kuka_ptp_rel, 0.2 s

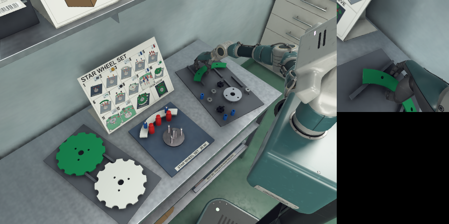R joints 31 63 -50 53 87 -27 -13, 536 -564 800, 0 -1 -100, 99 -16 0, 48, tips 15 16 124, 24 78 126, 6 78 125, -10 40 66, -21 39 59. Torso joints 781. Base. Camera 147 420 1812, 31 -51 -80, -85 -53 1

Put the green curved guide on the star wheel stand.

GRIP(37.4)
SET_thumb({thumb_x 0.0, thumb_y 3.8, thumb_z 0.0})
SET_index({index_x 0.0, index_y -4.5, index_z 0.0})
SET_middle({middle_x 0.0, middle_y -3.8, middle_z 0.0})
